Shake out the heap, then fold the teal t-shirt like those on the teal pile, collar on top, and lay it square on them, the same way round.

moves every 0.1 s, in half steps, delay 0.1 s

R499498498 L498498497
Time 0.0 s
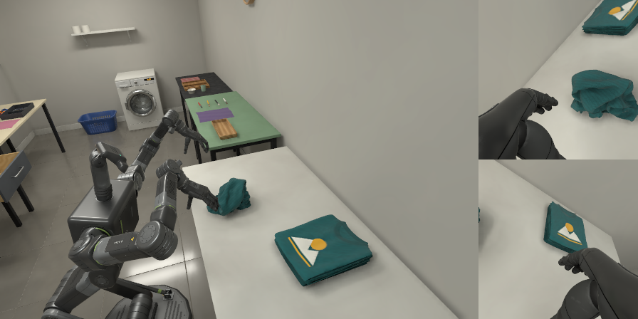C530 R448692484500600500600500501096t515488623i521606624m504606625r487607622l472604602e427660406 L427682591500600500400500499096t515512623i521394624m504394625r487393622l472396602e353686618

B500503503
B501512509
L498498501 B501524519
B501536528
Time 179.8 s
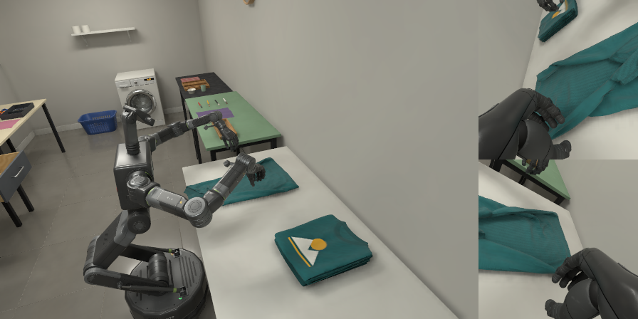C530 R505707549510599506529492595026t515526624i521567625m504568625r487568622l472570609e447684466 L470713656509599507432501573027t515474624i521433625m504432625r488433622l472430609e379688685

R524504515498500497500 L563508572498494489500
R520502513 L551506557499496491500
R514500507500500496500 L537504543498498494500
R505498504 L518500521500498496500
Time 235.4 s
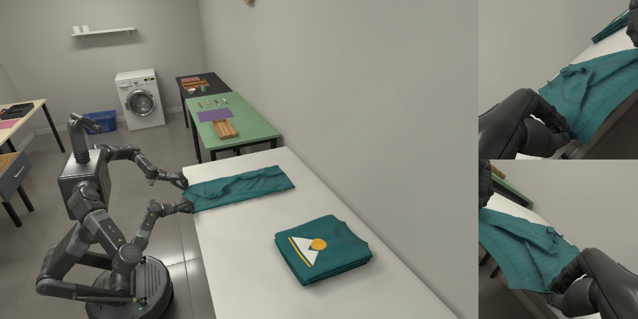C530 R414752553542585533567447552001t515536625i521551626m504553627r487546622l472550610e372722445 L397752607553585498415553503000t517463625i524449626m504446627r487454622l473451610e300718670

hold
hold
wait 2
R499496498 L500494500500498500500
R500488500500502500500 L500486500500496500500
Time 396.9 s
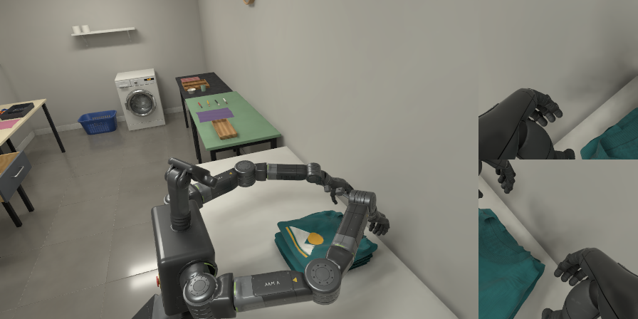C530 R607703447494600496584507554050t515514624i521579625m504579625r488579622l472582609e545672374 L606718517523597504404523485051t515486624i521421626m504421625r487420621l472418609e494677520

R459472477 L435442494498500508500
R455468474 L425436494498500508500
R454470473 L424440492499500510500
R453472471 L421444491499502510500
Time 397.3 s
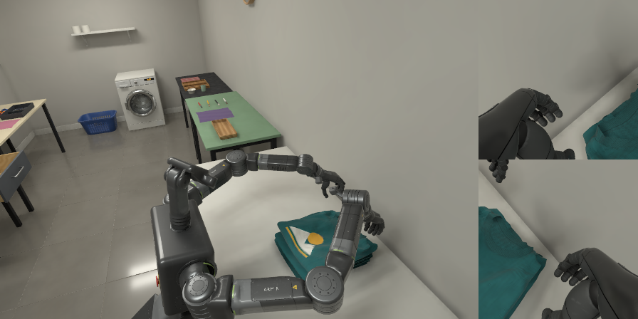C530 R599697443495600496584506554050t515514624i521579625m504579625r488579622l472582609e544670366 L593707516519598503403519484051t515486624i521421626m504421625r487420621l472418609e485668529

R450474470 L420446490498502511500e455464534
R450474470 L416452492498500511500e451464534
R449474469 L415456490498500511500e450470530
R448476467 L413460490498500511500e450478530
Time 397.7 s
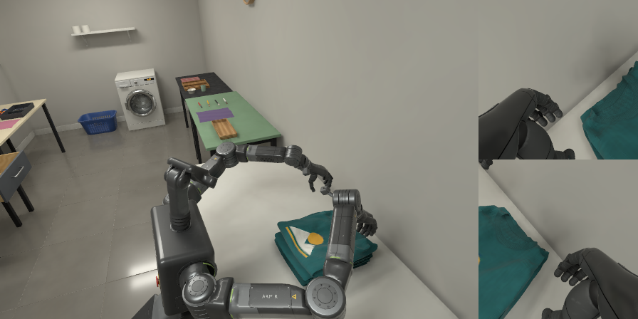C530 R590693437495600496584506554050t515514624i521579625m504579625r488579622l472582609e543669357 L577697515512599502402512485051t515486624i521421626m504421625r487420621l472418609e475661537

R446478468 L413464490497500509500e449480528
R446480468 L410466489499500510500e448482526
R445480466 L410470489499500510500e450482522
R447478465 L409468487499502510500e451482520
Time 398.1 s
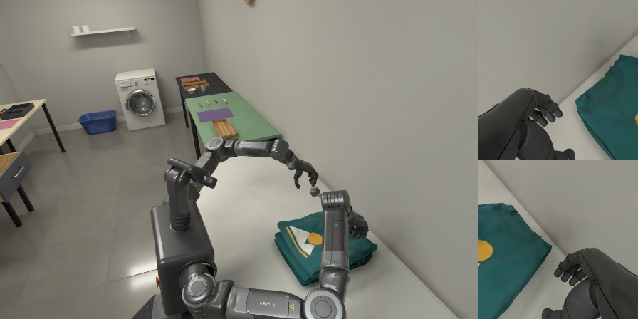C530 R579689431495600496584506554050t515514624i521579625m504579625r488579622l472582609e541668349 L560691513506600501401506484051t515486624i521421626m504421625r487420621l472418609e464656544

R446482464 L409472487498500511500
R446484464 L408476486498500511500
R446484464e482492461 L408478486497500509500
R444484465 L408482486498500508500
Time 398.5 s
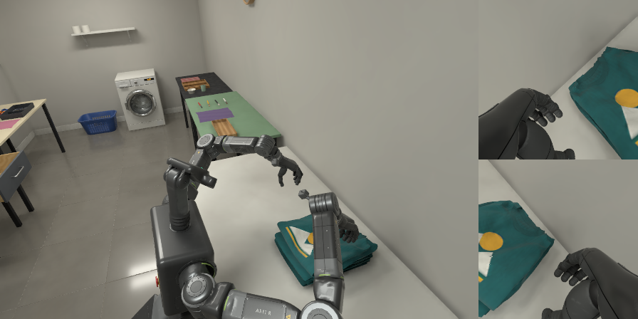C530 R569685423495600496584506554050t515514624i521579625m504579625r488579622l472582609e538667341 L541686510500600500401500484051t515486624i521421626m504421625r487420621l472418609e453654548

R445486466 L410484486499500510500
R454490470 L426490488
R469492477 L447492491499502506500
R482496487 L472496494e484494501
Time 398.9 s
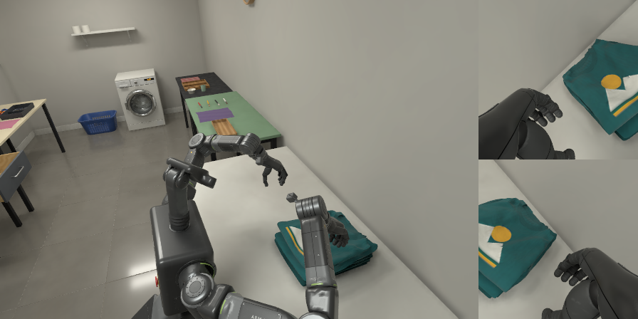C530 R559683417495600496584506554050t515514624i521579625m504579625r488579622l472582609e534666334 L525683508495600499401495484051t515486624i521421626m504421625r487420621l472418609e443654551

L489498498499500503500
L497498499
hold
hold
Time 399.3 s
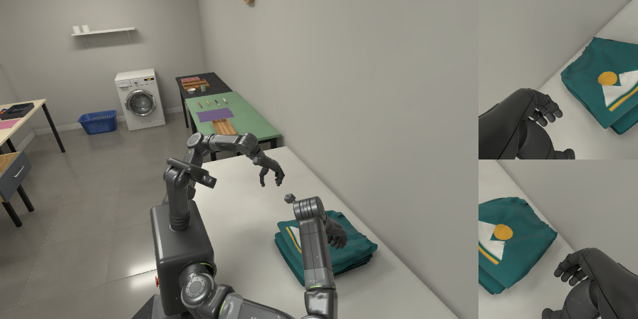C530 R558683416495600496584507554050t515514624i521579625m504579625r488579622l472582609e533666333 L523683507493600499401493485051t515486624i521421626m504421625r487420621l472418609e441653552

hold
hold
L501496497
hold
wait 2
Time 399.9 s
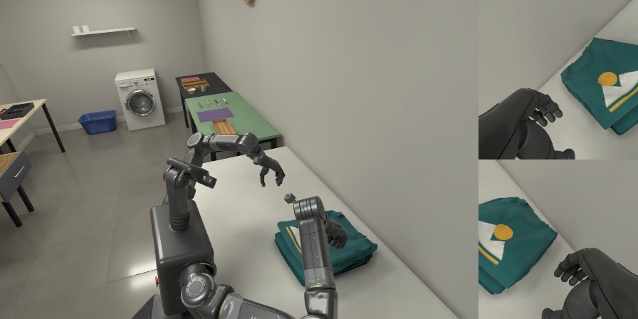C530 R558683416495600496584507554050t515514624i521579625m504579625r488579622l472582609e533666333 L523683507493600499401493485051t515486624i521421626m504421625r487420621l472418609e442653551

Lt500499500i500499500
Lt515491501i501490500m500496501r500499500
Lt541472494i502468494m499477503r499488501l499497500
Lt552451478i504451483m500454496r498465497l495485496
Lt538435461i504452476m500439481r496446484l491474489
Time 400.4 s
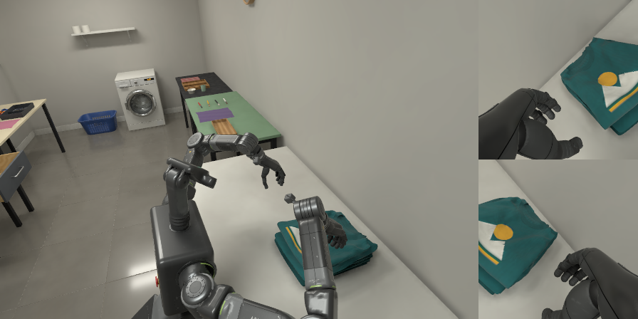C530 R558683416495600496584507554050t515514624i521579625m504579625r488579622l472582609e533666333 L523683507493600499401493485053t543471623i522400624m504407628r487413622l472416609e442653551

Lt501433454i503471482r496454480l490468481
Lt487456469m500477485r498475485
Lt485479486i501492492m500491492r499490491l497487489
Lt492494497m500494494r499493493l498493493
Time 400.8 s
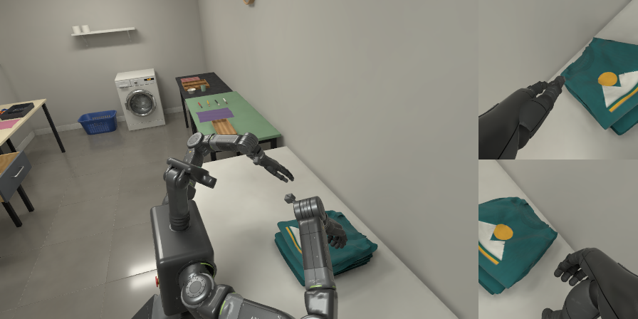C530 R558683416494600496584507554050t515514624i521579625m504579625r488579622l472582609e533666333 L523683507493600499401493485027t561399576i526362603m504353608r483362604l461383591e442653551

L499502498t496498500i501496495l499496495
L506514491501498494500t497499500m500497497
L515530486503496486500
L528550477505494478500
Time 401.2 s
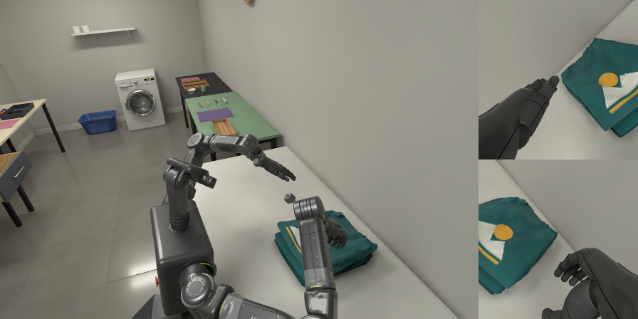C530 R558683416495600496584507554050t515514624i521579625m504579625r488579622l472582609e533666333 L524685506496600500401496484029t555396575i527357597m504348602r482356598l460378585e442653552

L537564472506492472500
L539570468507492470500
L539570468507492467500
L541570471507492467500
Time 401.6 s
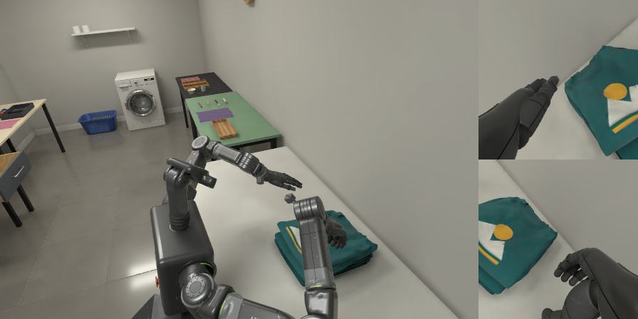C530 R558683416494600496584507554050t515514624i521579625m504579625r488580622l472582609e533666333 L532698501514599504403515479029t555396575i527357597m504347602r482356598l460378585e446657552

L543570475507492467500e553534490
Re500498500 L544570476508490469500e558536487
L544566479508492471500e562544482
L547566481505492475500e562550479
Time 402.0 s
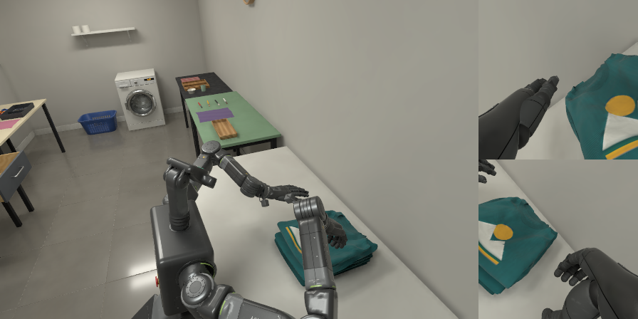C530 R558683416495600496584507554050t515514624i521579625m504579625r488579622l472582609e533666333 L542712496535593511410536474029t555396575i527357597m504347602r482356598l460378585e456664550

L552562485504494481500e559550477
L553560487505494485500e558546472
L552562488505494485500e554548470
L546562490506494484500e547552472
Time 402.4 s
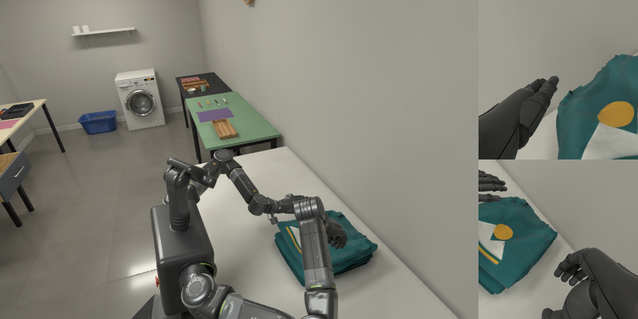C530 R558683416495600496584507554050t515514624i521579625m504579625r488579622l472582609e533666333 L553725494545588515417548472029t555396575i527357597m504347602r482356598l460378585e468674545

L533560493506494484500e539554472
L517550496504496488500e524542482
L506536498
L499526503
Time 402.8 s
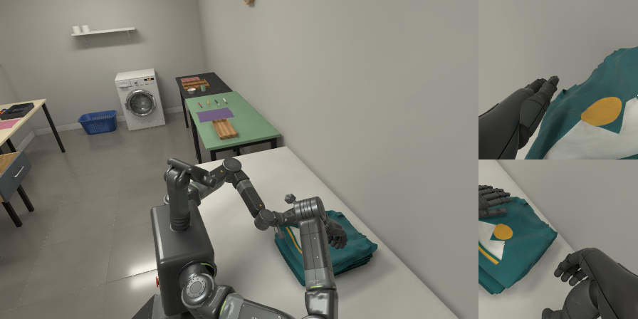C530 R558683416494600496584507554050t515514624i521579625m504579625r488580622l472582609e533666333 L559736492552583520422556471029t555396575i527357597m504347602r482356598l460378585e476684540

L497528502
L498526501
R498498501 L497528499
L499526498
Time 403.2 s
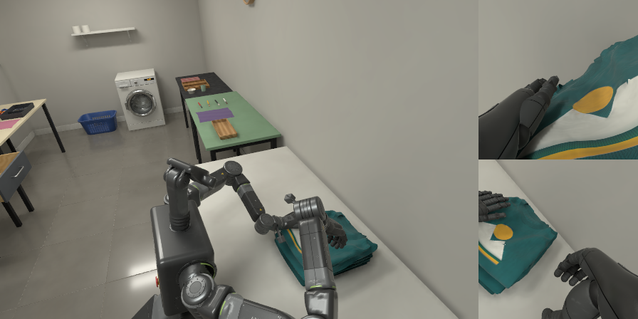C530 R558683416495600496584507554050t515514624i521579625m504579625r488580622l472582609e533666333 L559742492553583520423556471029t555396575i527357597m504347602r482356598l460378585e476688540

L497528499e506512494
L498526501
L498526501
L498520501
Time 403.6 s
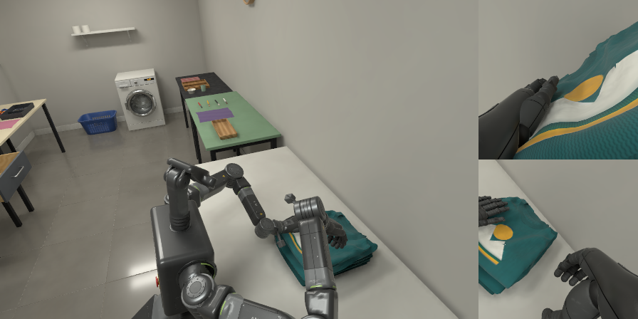C530 R558683416494600496584507554050t515514624i521579625m504579625r488579622l472582609e533666333 L559748492553583520423556471029t555396575i527357597m504347602r482356598l460378585e477691539

L497516499
hold
Lt501500500
hold
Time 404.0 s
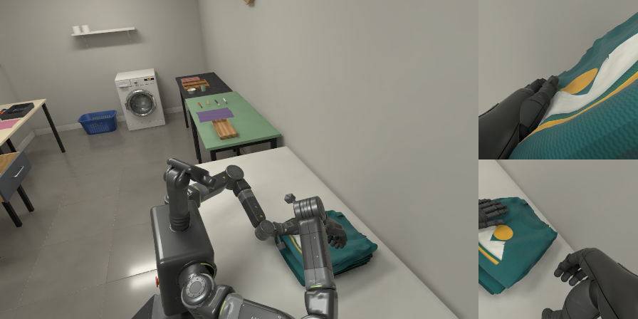C530 R558683416495600496584507554050t515514624i521579625m504579625r488579622l472582609e533666333 L559751492552583520422556471030t556396575i527357597m504347602r482356598l460378585e477693538

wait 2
Lt501500499
hold
Lt500500499
Lt499500500
hold
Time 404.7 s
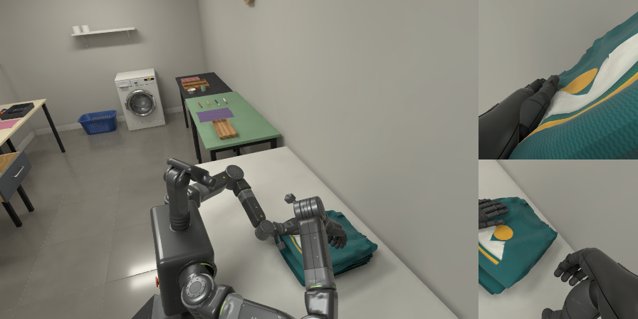C530 R558683416494600496584507554050t515514624i521579625m504579625r488580622l472582609e533666333 L559751492552583519422556471030t556396574i527357597m504347602r482356598l460378585e477693538

L498504501
L498508501
hold
Lt499500501
hold
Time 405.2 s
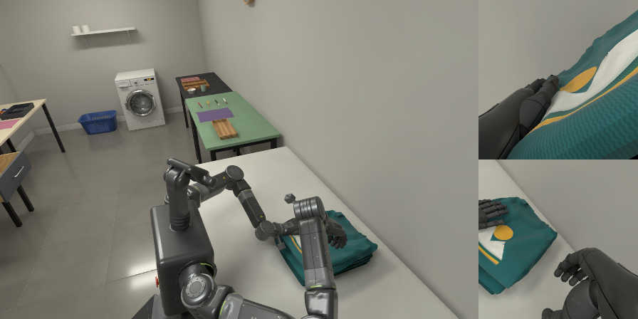C530 R558683416495600496584507554050t515514624i521579625m504579625r488579622l472582609e533666333 L559751492552583519422556471029t555396574i527357597m504347602r482356598l460378585e477693538

hold
L498496501
L498488501
L498476501t501500500
L498466501e499478503
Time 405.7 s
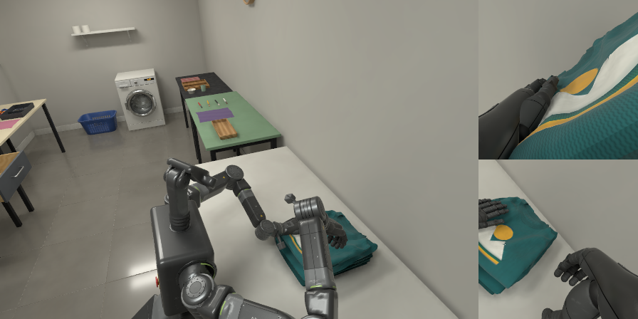C530 R558683416494600496584507554050t515514624i521579625m504579625r488580622l472582609e533666333 L559750492552583519422556471029t555396575i527357597m504347602r482356598l460378585e477693538

L498460501
L497460499
L497460499t501500500
L497458502
